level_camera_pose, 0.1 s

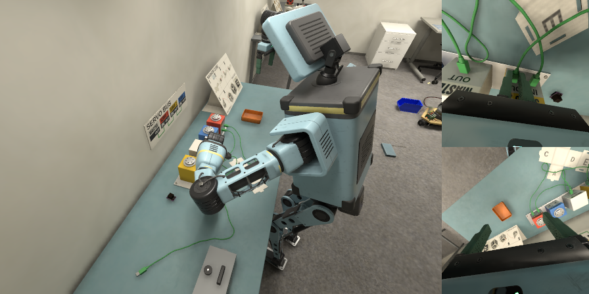R 217 476 1079, 0 100 0, -62 0 -79, 110. L -79 851 739, -26 96 7, -31 -1 -95, 14. Base. Camera 914, 0 69 73, 100 0 0
R554619520500600500438500421110 L480713435474596507469499405014 B500500500

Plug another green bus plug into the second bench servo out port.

L481712435474596507469499405028
